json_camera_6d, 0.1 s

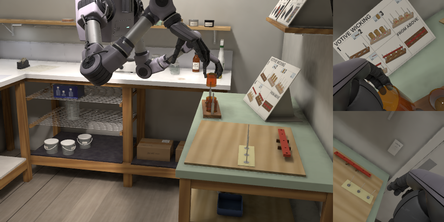R 81 -173 1339, -2 96 28, 96 9 -25, 96, tips 15 -12 123, 26 105 124, 5 106 125, -16 106 122, -40 102 103. L 247 -192 2084, -2 96 28, -100 -2 -2, 49, tips 15 -14 124, 23 -78 125, 5 -79 126, -13 -71 122, -33 -72 109. Base. Camera 571, 2 -96 -28
{"right": {"position": [0.081, -0.173, 1.339], "rotation": [0.263, -0.265, 0.928, 0.965, 0.095, -0.246], "gripper": 0.096, "thumb": [0.015, -0.012, 0.123], "index": [0.026, 0.105, 0.124], "middle": [0.005, 0.106, 0.125], "ring": [-0.016, 0.106, 0.122], "little": [-0.040, 0.102, 0.103]}, "left": {"position": [0.247, -0.192, 2.084], "rotation": [0.018, 0.280, -0.960, -1.000, -0.019, -0.024], "gripper": 0.049, "thumb": [0.015, -0.014, 0.124], "index": [0.023, -0.078, 0.125], "middle": [0.005, -0.079, 0.126], "ring": [-0.013, -0.071, 0.122], "little": [-0.033, -0.072, 0.109]}, "base": [0.000, 0.000, 0.000]}

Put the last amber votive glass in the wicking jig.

{"right": {"position": [0.081, -0.173, 1.339], "rotation": [0.263, -0.265, 0.928, 0.965, 0.095, -0.246], "gripper": 0.096, "thumb": [0.015, -0.012, 0.123], "index": [0.026, 0.105, 0.124], "middle": [0.005, 0.106, 0.125], "ring": [-0.016, 0.106, 0.122], "little": [-0.040, 0.102, 0.103]}, "left": {"position": [0.245, -0.155, 2.096], "rotation": [0.022, 0.286, -0.958, -0.999, -0.016, -0.028], "gripper": 0.034, "thumb": [0.017, -0.032, 0.122], "index": [0.022, -0.067, 0.124], "middle": [0.005, -0.072, 0.124], "ring": [-0.013, -0.071, 0.122], "little": [-0.034, -0.072, 0.109]}, "base": [0.000, 0.000, 0.000]}
